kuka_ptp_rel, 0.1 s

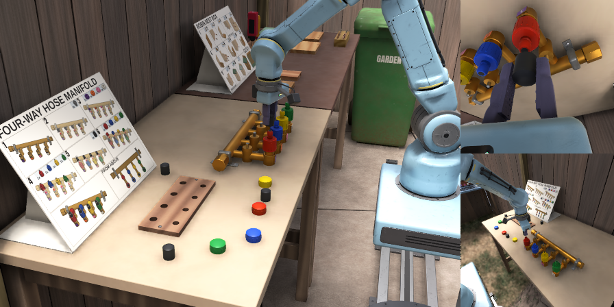R joints -14 20 -10 113 -10 55 6, 497 49 139, 1 0 -100, 32 95 0, 24. Torso joints 493. Camera 204 1311 662, 27 -86 -44, -95 -30 0

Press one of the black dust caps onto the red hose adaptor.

PTP_REL {A1 0.23, A2 -0.14, A3 0.11, A4 0.32, A5 0.34, A6 -0.34, A7 -0.53}
GRIP(12.9)
